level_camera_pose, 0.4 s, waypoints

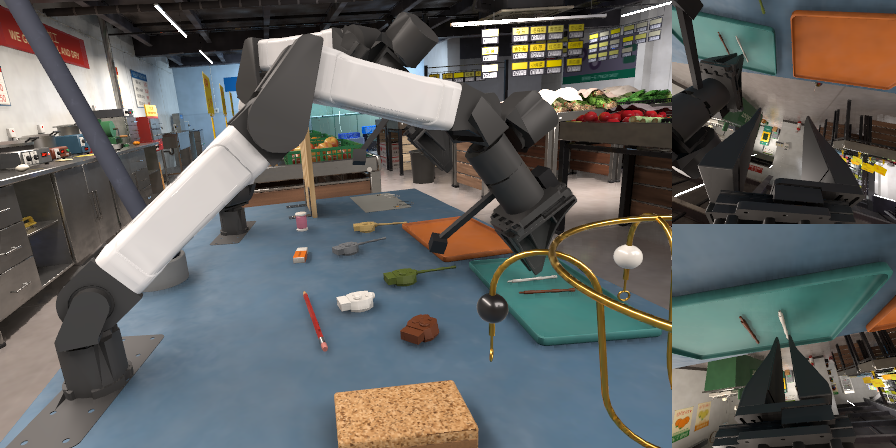R 269 244 583, 58 82 6, -9 -1 100, 13. L 174 105 721, 68 72 -13, 10 9 99, 57. Camera 274, -2 26 97, 100 8 0
R567561396558582506491499600013 L543526430568572487510509599057

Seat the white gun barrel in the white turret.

R567562396557582506491499600013
